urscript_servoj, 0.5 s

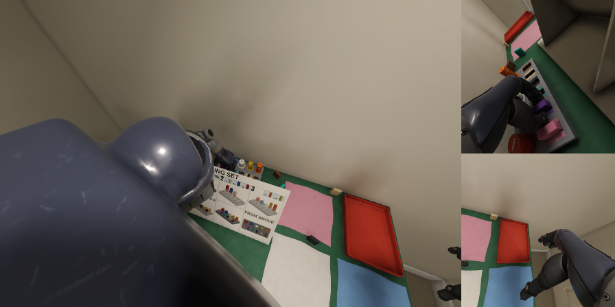R joints 59 57 -62 119 44 -98 34, 461 -239 377, 0 0 -100, 100 0 0, 96, tips 15 -12 123, 21 106 124, 4 106 125, -13 107 122, -28 104 102. L joints 88 56 -107 52 114 -64 -111, 355 450 49, 2 -1 -100, -46 89 -2, 19, tips 15 -30 124, 24 -64 126, 6 -65 126, -10 -41 66, -22 -39 59. Torso joints 728. Base. Head 52 52. Camera 79 60 802, 38 48 -79, 79 -62 0
servoj([1.0369, 0.9935, -1.0855, 2.0785, 0.7663, -1.7119, 0.5931]) # right
rq_move(0) # right
set_thumb([0.015, -0.012, 0.123]) # right
set_index([0.021, 0.106, 0.124]) # right
set_middle([0.004, 0.106, 0.125]) # right
set_ring([-0.013, 0.107, 0.122]) # right
set_little([-0.028, 0.104, 0.102]) # right
servoj([1.5385, 0.9861, -1.8602, 0.9007, 1.9903, -1.1126, -1.9286]) # left
rq_move(204) # left
set_thumb([0.015, -0.030, 0.124]) # left
set_index([0.024, -0.064, 0.126]) # left
set_middle([0.006, -0.065, 0.126]) # left
set_ring([-0.010, -0.041, 0.066]) # left
set_little([-0.022, -0.039, 0.059]) # left
set_torso([0.728])
set_base([0.000, 0.000, 0.0000])
set_head([0.9060, 0.9088])

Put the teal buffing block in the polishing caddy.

servoj([1.0363, 0.9936, -1.0857, 2.0775, 0.7661, -1.7114, 0.5929]) # right
servoj([1.5896, 1.0454, -1.8555, 1.0327, 1.9665, -1.1307, -1.8307]) # left
rq_move(198) # left
set_thumb([0.015, -0.028, 0.124]) # left
set_index([0.023, -0.066, 0.126]) # left
set_ring([-0.010, -0.041, 0.065]) # left
set_little([-0.022, -0.039, 0.060]) # left
